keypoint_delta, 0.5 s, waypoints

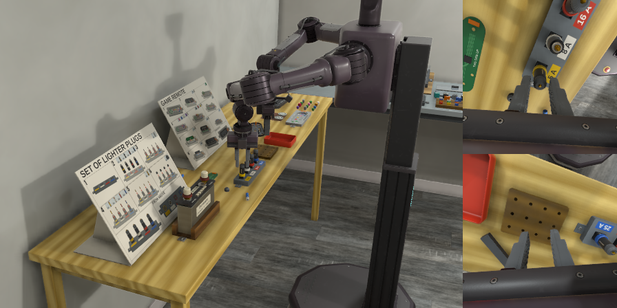R 153 754 1990, 0 100 0, 3 0 -100, 28. L 46 783 1722, 1 100 0, 100 -1 -5, 25. Base. Camera 1661, 0 40 92, 100 -1 0

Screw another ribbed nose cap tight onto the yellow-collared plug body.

R500500500 L500499500485500519514500484 B500500500
